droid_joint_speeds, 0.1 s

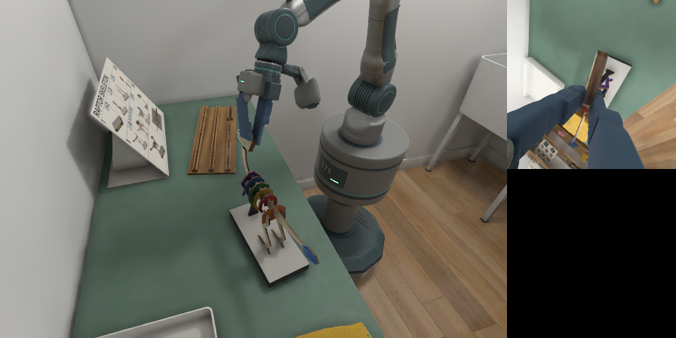R joints -1 9 101 19 46 -94, 601 71 248, 40 25 -88, -91 14 -38, 11. Torso joints 41. Camera 923 532 649, -43 -61 -66, -82 57 0

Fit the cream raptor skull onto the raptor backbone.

[0.00, 0.00, 0.03, 0.02, -0.07, -0.03, 1.00, 0.000]
